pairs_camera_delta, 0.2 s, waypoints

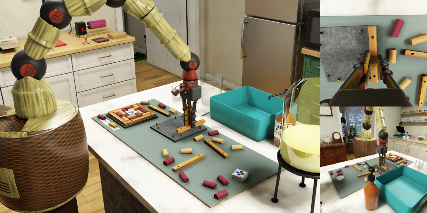R 135 71 1733, 4 92 40, 59 30 -75, 17. Base. Camera 832, -5 -92 -40

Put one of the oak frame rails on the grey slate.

position x=+0 y=+4 z=+3 rotation rx=+0.3 ry=+0.0 rz=+0.0 grip=-4 | base forward=+0 left=-1 turn_left=+0.0
